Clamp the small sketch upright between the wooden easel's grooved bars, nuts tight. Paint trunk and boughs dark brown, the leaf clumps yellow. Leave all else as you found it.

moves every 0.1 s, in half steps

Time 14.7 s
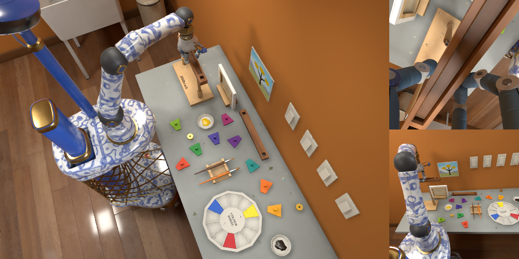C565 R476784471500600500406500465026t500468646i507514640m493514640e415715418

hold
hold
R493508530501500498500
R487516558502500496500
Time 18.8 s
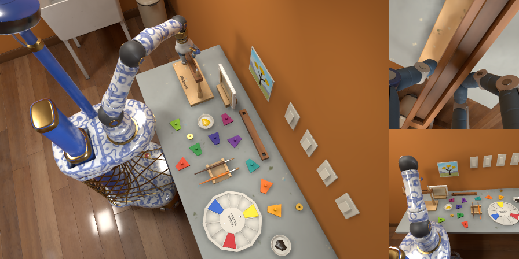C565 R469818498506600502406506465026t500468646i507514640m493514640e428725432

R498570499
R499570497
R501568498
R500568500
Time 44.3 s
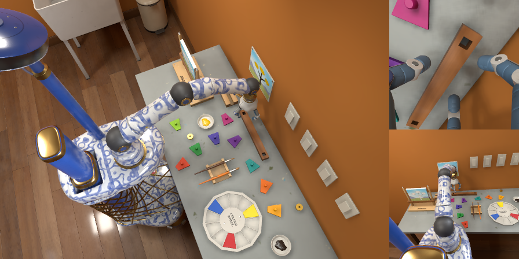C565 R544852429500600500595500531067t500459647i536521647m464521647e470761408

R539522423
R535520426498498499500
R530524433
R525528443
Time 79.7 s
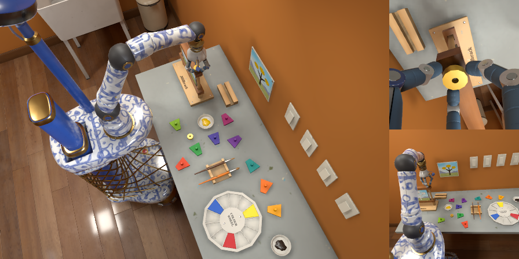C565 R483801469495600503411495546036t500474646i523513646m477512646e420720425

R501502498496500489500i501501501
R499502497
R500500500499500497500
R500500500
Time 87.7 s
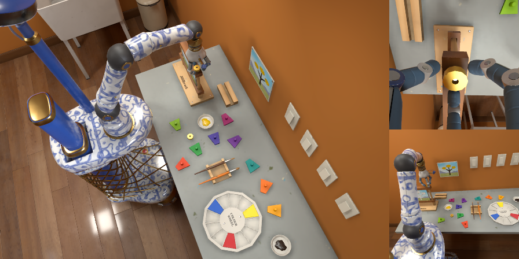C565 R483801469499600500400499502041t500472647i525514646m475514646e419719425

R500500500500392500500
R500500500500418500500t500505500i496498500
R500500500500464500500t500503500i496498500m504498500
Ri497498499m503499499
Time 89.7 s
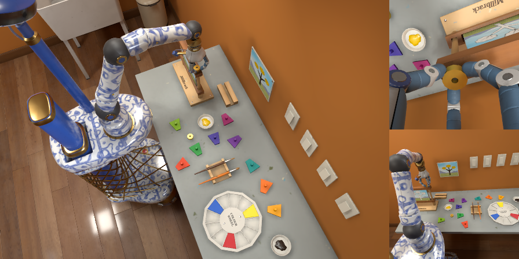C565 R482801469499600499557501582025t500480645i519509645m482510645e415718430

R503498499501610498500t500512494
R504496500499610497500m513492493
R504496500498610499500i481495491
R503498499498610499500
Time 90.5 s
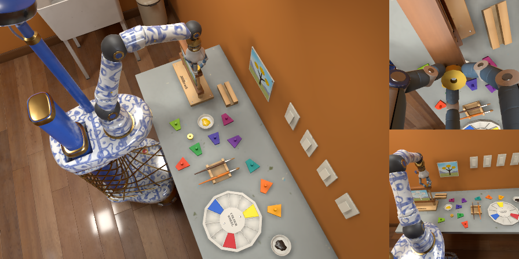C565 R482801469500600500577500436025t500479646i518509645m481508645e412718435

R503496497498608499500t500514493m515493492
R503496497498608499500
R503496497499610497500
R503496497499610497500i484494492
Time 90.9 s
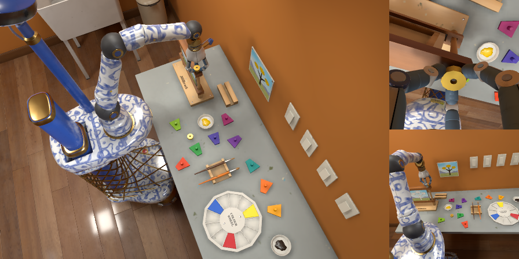C565 R483801469500600499505500400025t500480645i517510645m479508645e412718437

R502496496499610497500t500506498i492497497m509497497
R502496496498610499500t500499500i501499500m501500500
R502496496498610499500i501500500m500501500
R501496498501608498500t500498500i502501500m499501500
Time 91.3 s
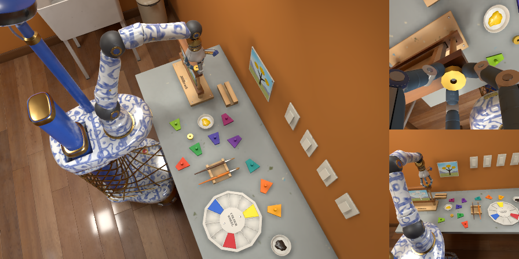C565 R483801469499600499438499422028t500478646i518510645m478510646e410719440

R501498498501552498500t500498500i502501500m499500499
R500500500500462500500t500497500i503502500m498500499
R500500500499406502500t500497500i503502500
R500500500499390502500
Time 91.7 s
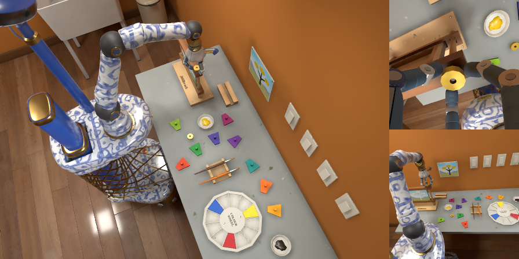C565 R483801469500600499455499411034t500475646i521512645m476510645e410718439

R500500500500390500500
R500500500502390501500t500499500i501501500m500501500
R500498500502390501500t500498501i502501501m500503501
R500498500500390500500i502502501
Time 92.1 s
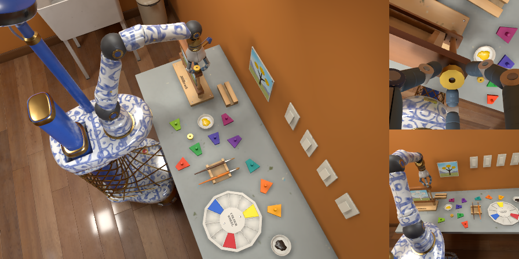C565 R483801469500600500535500406037t500473646i523513646m476512646e412718437

R500500500500390500500t500498501i502502501m499503501
R500500500501390503500
R501500498501390503500t500499500i501501500
R500500500500390500500
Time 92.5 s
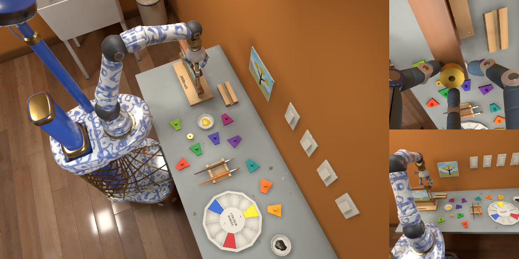C565 R483801469500600500593500464040t500472647i524514646m475514646e413718434

R500500500500390500500i501500500
R500500500499390502500
R500500500501392503500
R500500500502392501500
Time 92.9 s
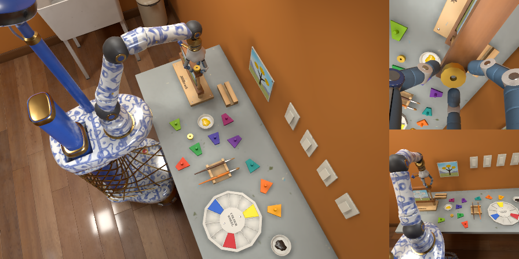C565 R483801469500600500590500544041t500472647i525514646m475514646e414718432

R500500500502390501500
R500500500499390502500
R500500500500390500500
R500498500502390501500
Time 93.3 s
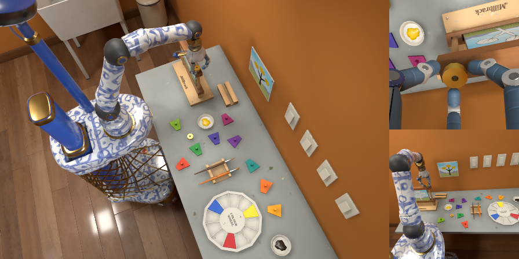C565 R483801469500600500528500596041t500472647i525514646m475514646e415718430

R498498499502390501500
R501500498500390500500
R501500498500390500500
R500500500500390500500
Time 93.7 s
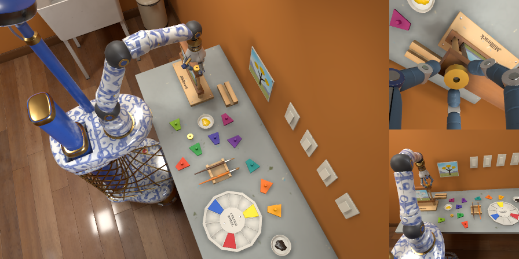C565 R483801469500600500456500590041t500472647i525514646m475514646e416718427

R500500500500390500500
R500500500499390502500
R500500500499390502500
R500500500502390501500t500501500
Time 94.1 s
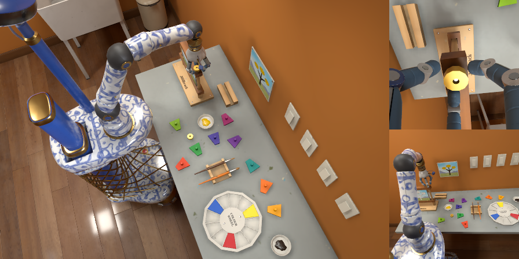C565 R483801469500600499404500528041t500472647i525514646m475514646e418719425

R498498499502390501500t500505500i496498500m504498500
R498498499502392501500
R500500500502420501500t500505500m504498500
R502500501500464500500t500504500i496498500m504498500
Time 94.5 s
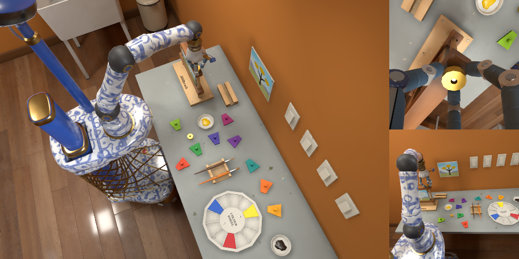C565 R483801469500600500412499453032t500477647i521512646m478512647e420719422

Rt500501500i499499500m501499500
Rt500506497i493496497m509495496
Rt500511495i486492493m515491492
R500500500500528500500t500513494i484491492m518490491
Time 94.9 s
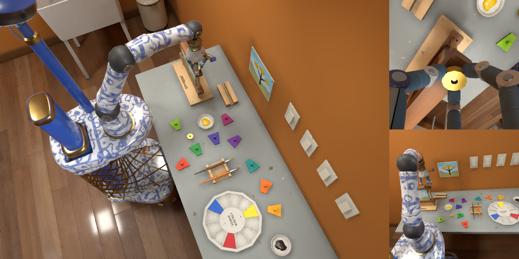C565 R483801469500600499411499455025t500481645i518510645m480511646e420719422

R500498500500574500500t500507497i490495495m512493494
R500498500501602498500
R500498500499608497500i489495495m512492494
R500498500498610499500t500508496i486494493m514490493
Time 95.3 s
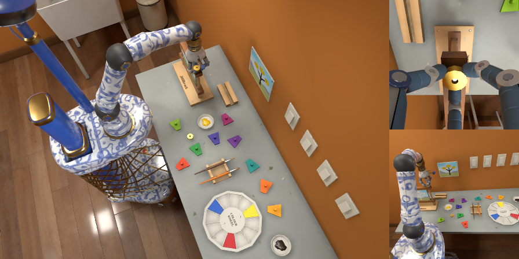C565 R483801469500600500404500527025t500481645i519509645m481512646e418719425

R502498501500610500500t500510495i484493492m515489491
R502498501500610500500i483493491m516489491
R502498501498608499500t500510495
R502498501498608499500i482493491m516488491
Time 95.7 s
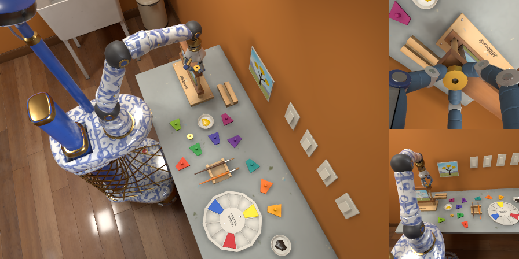C565 R482801469500600499454500589025t500481645i519509645m482512645e417718427

R504498502500610500500t500511495
R504498500500610500500i481494491
R504498500499610497500
R504498500499610497500
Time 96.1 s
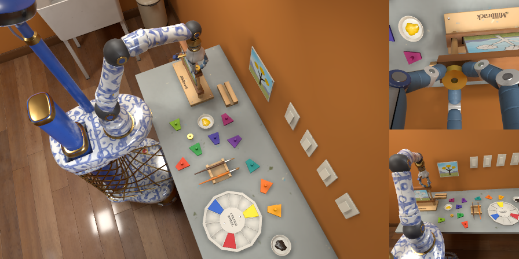C565 R482801469500600500535501594025t500481645i519509645m482511645e415718430

R505498498498610499500
R505498498498608499500
R505498498499608497500i481496491m514489491
R505496498501610498500
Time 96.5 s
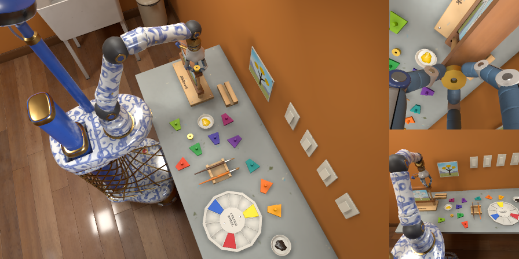C565 R482801469500600500592500538025t500480645i518509645m482510645e414718432

R506496496500610500500
R504498495498610499500
R504496495499610497500
R504496495499608497500
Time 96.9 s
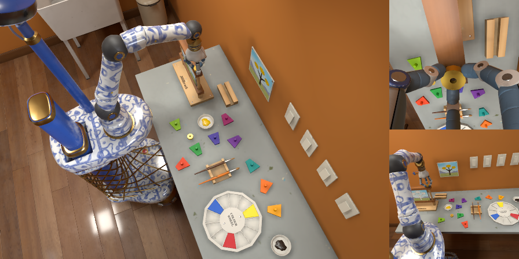C565 R483801470500600500591500458025t500480646i517509645m480509645e413718434

R502496495498610499500
R502496495498610499500
R502496495499610497500i484496492m517491491
R500496496499610497500
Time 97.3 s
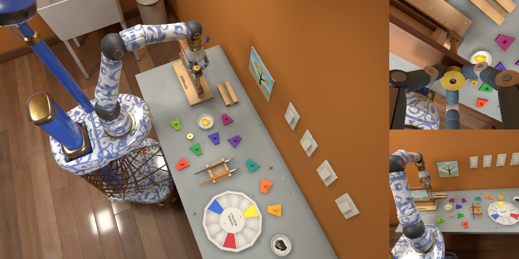C565 R483801469500600500530500405025t500480646i516510645m480509646e412718436

R500496496498608499500i486495493m517492492
R500496496498608499500t500506497i493498497m508496496
R499496497498610499500t500499500i500499500m500499500
R499496497498610499500i501500500m499500500
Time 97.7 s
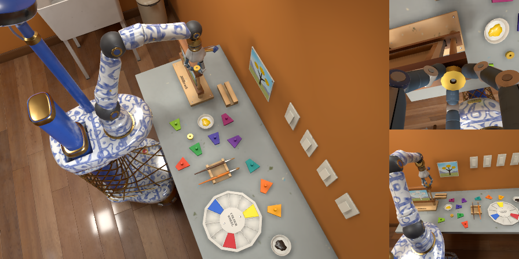C565 R483801469500600499451499413027t500479646i518509645m478510646e411719439

R501496498498608499500t500498500i501501500m499500500
R500498500500552500500t500498500i501502499m499500499
R500500500500464500500t500497500i502502500m498500499
R500500500500410500500t500497500i503502500m497500499
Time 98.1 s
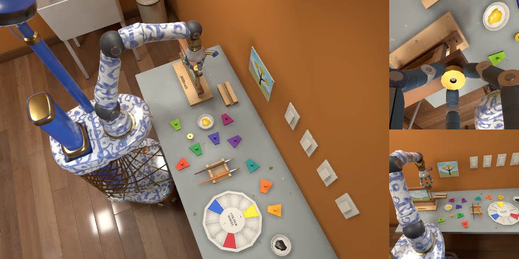C565 R483801469500600499441499420032t500476646i519511645m476511646e410719440

R500500500500394500500
R500500500502392501500t500497500i503502500m500501500
R500500500501392503500i503502501m500502501
R500500500499392502500t500497501i503502501m501503501
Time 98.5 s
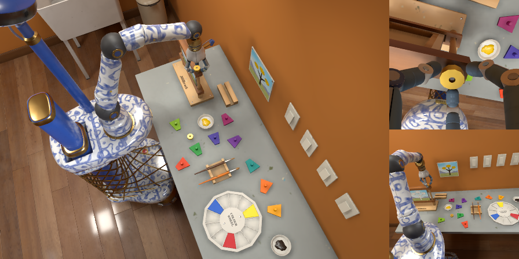C565 R483801469499600499518499402038t500473646i523513645m475512646e411718437

R500500500500392500500m500502501
R500498500502392501500
R500498500502392501500
R500500500502394501500i501500501
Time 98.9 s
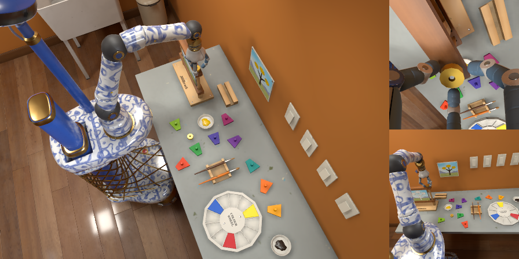C565 R483801469500600500584500446041t500471647i524514646m475514647e412718435

R498500499499394502500
R500500500499392502500
R500500500502392501500
R500500500502392501500
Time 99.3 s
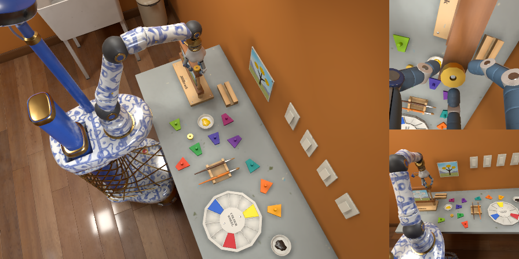C565 R483801469500600500599500514041t500471647i525514647m475514647e413718433

R501500498500392500500
R501500498499394502500
R500500500499394502500
R500500500502392501500
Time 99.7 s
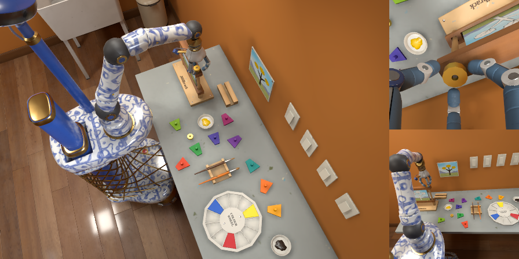C565 R483801469500600499558501581041t500471647i525514647m475514647e415718431

R500500500502392501500
R500498500500392500500
R500498500500392500500
R500500500500394500500
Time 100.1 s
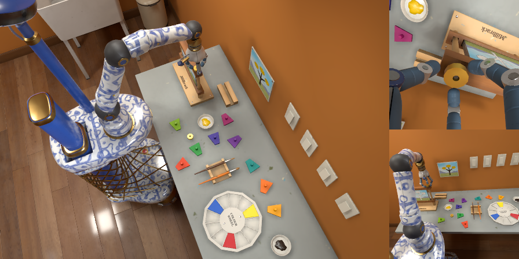C565 R483801469500600500470500596041t500471647i525514647m475514647e416718428

R500500500499394502500
R500500500499392502500
R500500500502392501500
R499500497502394501500
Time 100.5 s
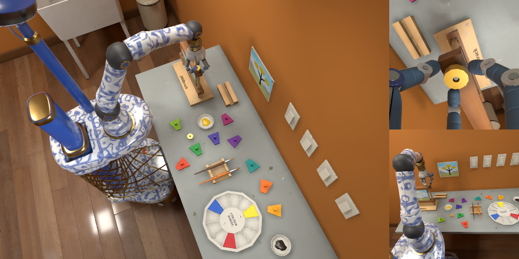C565 R483801469500600500410500544041t500471647i525514647m475514647e418719426

R499500497500392500500t500501500i499500500m501500500
R500500500500392500500t500505500i495497500m505498500
R499500502502392501500
R500498500502420501500t500505500i495497500m505498500
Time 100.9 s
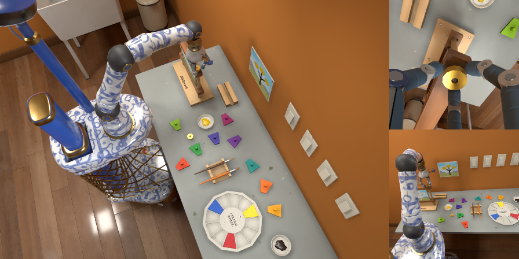C565 R483801469500600500405500468033t500476647i521512647m479513647e419719423

R501498498500464500500i498499500m502499500
Rt500506498i492496497m508495497
R500500500t500512495i485491492m516491492
R500500500500502500500t500514494i482490490m519489490
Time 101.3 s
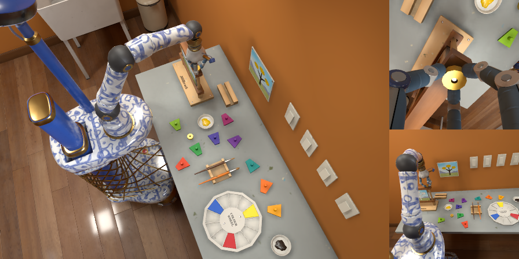C565 R483801469500600499408500460025t500480646i517509646m480511646e419719423

R500500500500530500500t500505497i492496496m510494495
R500498500500574500500t500504498i494497497m509495496
R500498500500600500500i493498497
R500498500498608499500t500506498i490497496m510492495
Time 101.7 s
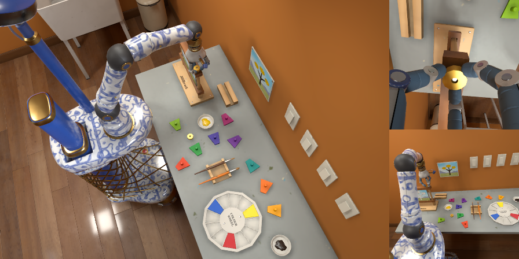C565 R483801469500600500400500505026t500480645i518509646m481512646e418719424

R502498501498610499500t500509497i486495494m513490493
R502498501498610499500t500510495i484494492m515488491
R502498501500608500500t500510495i483494491
R502498501501608498500t500509496i483495492m514488492
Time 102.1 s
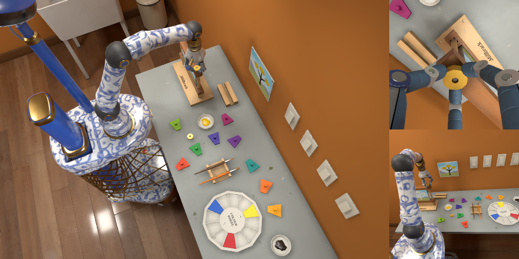C565 R483801469499600500436500577025t500481645i518508645m482512646e417718427

R502498501499610497500m512488493
R504498502498610499500m513488492
R504498500500610500500i483496492
R504498500500608500500m512488493
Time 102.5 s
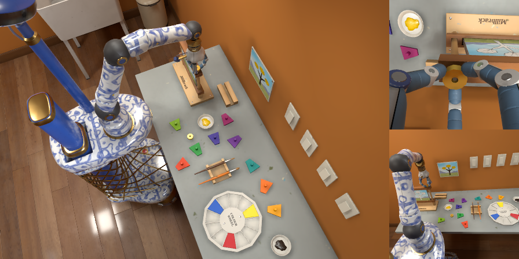C565 R482801469499600500523500597025t500480645i518508645m482512646e415718429

R504498500498610499500i483497493
R504498500499610497500
R505498498499610497500
R505498498498610499500i484499493m511489493
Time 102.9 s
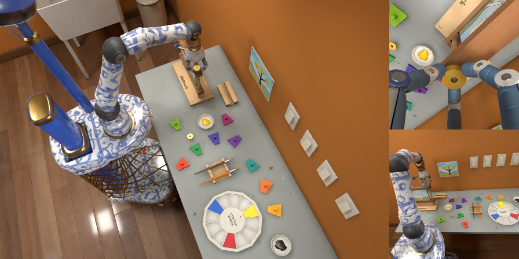C565 R482801469499600500587501549025t500480646i518508645m482511646e414718431

R505498498498610499500
R506498496499610497500
R504496495499610497500
R504496495499608497500
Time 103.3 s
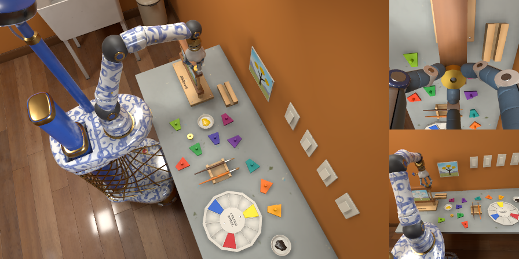C565 R483801470499600499595500469025t500479646i517508645m481510646e413718434

R504498495499608497500
R502496495501610498500
R502496495500610500500t500511495m514491493
R500496496498610499500
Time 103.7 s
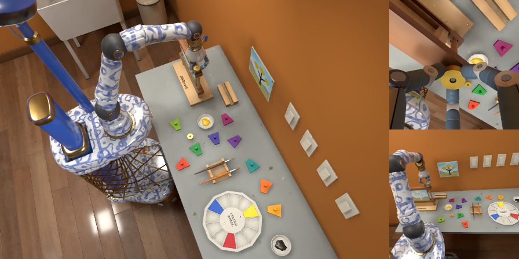C565 R483801469499600500541500409025t500479646i516509645m480509646e412718436

R500496496498608499500
R500496496498608499500i488497495
R499496497498610499500t500505498i494499498m507496497
R499496497498610499500t500499500i501500500m501500500
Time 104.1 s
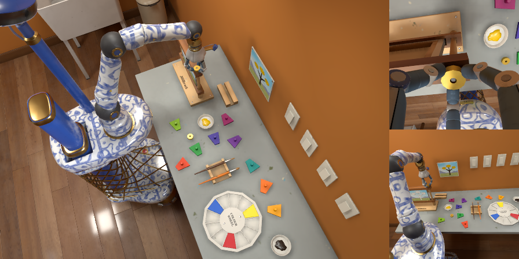C565 R483801469499600500461500408026t500479646i516510645m479510647e411718438

R499496497498610499500m499500500
R500498500499608497500t500498500i501501500m499500500
R500500500498552499500t500498500i501502499m498500499
R500500500500466500500t500496500i502502500m498500499
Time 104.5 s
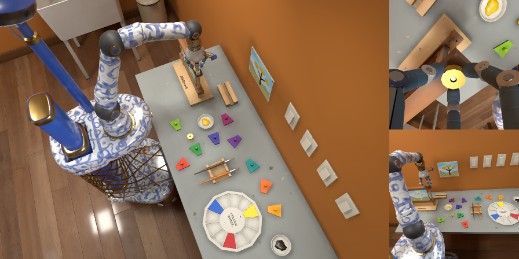C565 R483801469500600499421499438031t500477646i518511645m477512647e410719441

R502500501500412500500t500496500i503502499m497501499
R500500500500394500500
R500500500501392503500t500498500i503502500
R500500500501394503500i503502501m500501500
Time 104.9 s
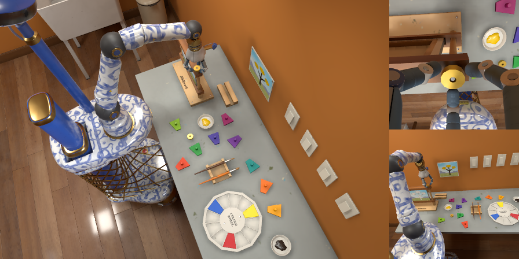C565 R483801469500600499478499402037t500473646i521512645m475513646e411718438

R500500500500394500500t500498501i503502502
R498498499500394500500m500501501
R499498497502394501500i502501501
R501500498501394503500
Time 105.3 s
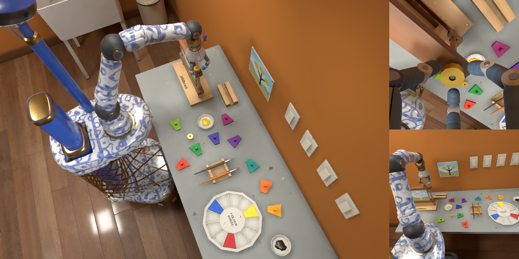C565 R483801469500600500563500422041t500471647i524514646m475514647e412718436

R500500500499394502500
R500500500500396500500
R500500500502396501500
R500500500501394503500
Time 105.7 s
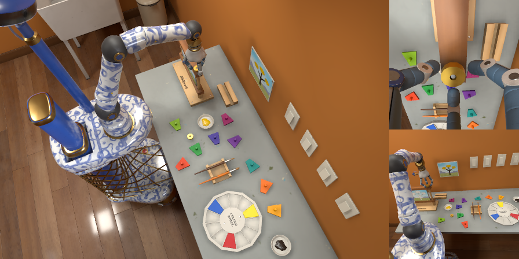C565 R483801469500600500600500491041t500471647i525514646m475514647e413718433

R500500500499394502500
R500500500500394500500
R500500500502394501500
R501500498501394503500
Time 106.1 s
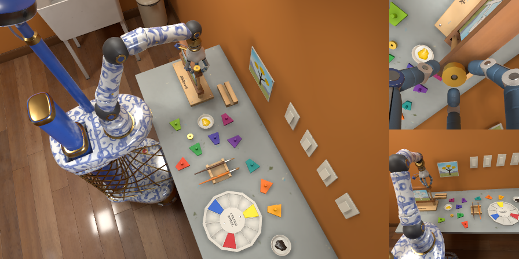C565 R483801469500600500582500557041t500471647i525514646m475514647e414718431

R501500498499394502500
R500498500500394500500
R500498500502394501500
R500500500502394501500
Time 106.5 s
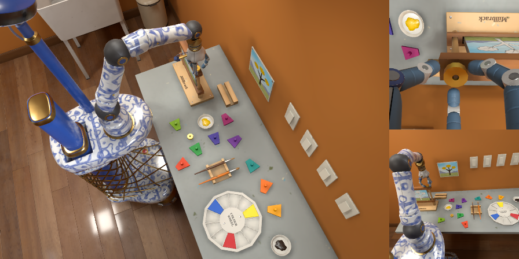C565 R483801469500600500506500600041t500471647i525514646m475514647e415718429

R500500500500394500500
R500500500500394500500
R500500500502396501500
R500500500502394501500t500501500m502500500
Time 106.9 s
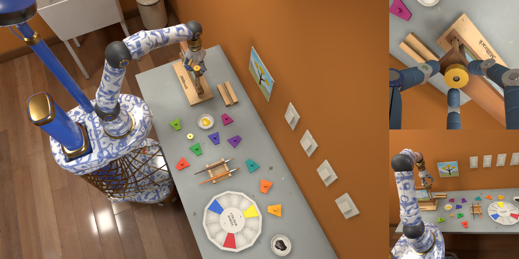C565 R483801469500600500440500580041t500471647i525514646m475514647e417718427

R500500500500394500500t500506500i496498500m505498500
R500500500500394500500m505497500
R500498500500422500500t500506500i496498500m505497500
R498498499500466500500t500504500i496497500m504498500
